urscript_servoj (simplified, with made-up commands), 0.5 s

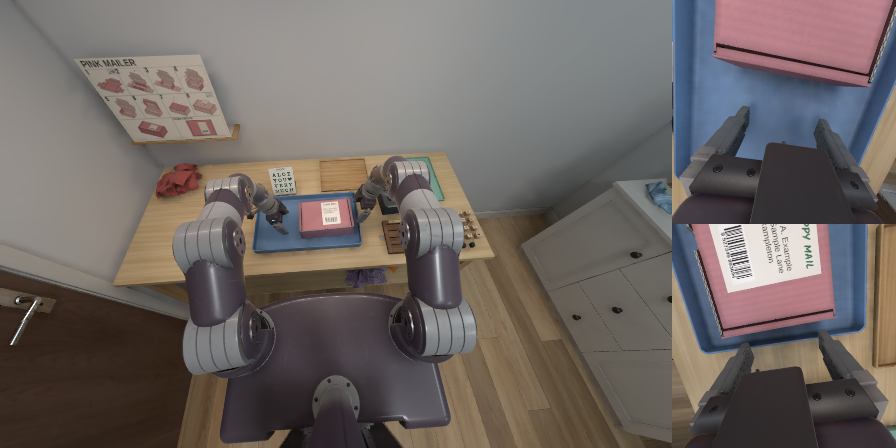R joints 1 63 27 52 25 40 -114, 567 -135 875, 3 27 -96, 100 5 5, 94. L joints 7 60 38 48 27 35 -117, 545 188 843, 7 -25 -97, -100 -5 -6, 94. Torso joints 818. Base. Camera 13 -4 1679, 52 -3 -85, -6 -100 0
right: servoj([0.0130, 1.0938, 0.4675, 0.9018, 0.4370, 0.6927, -1.9822])
right: rq_move(0)
left: servoj([0.1170, 1.0432, 0.6611, 0.8436, 0.4737, 0.6037, -2.0353])
left: rq_move(1)
set_torso([0.818])
set_base([0.000, 0.000, 0.0000])

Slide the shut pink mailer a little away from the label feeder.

right: servoj([-0.0462, 1.1397, 0.4668, 0.8763, 0.4506, 0.6543, -1.9401])
left: servoj([0.1160, 1.0688, 0.6601, 0.8267, 0.4823, 0.5931, -2.0431])
set_base([0.000, 0.000, -0.0002])
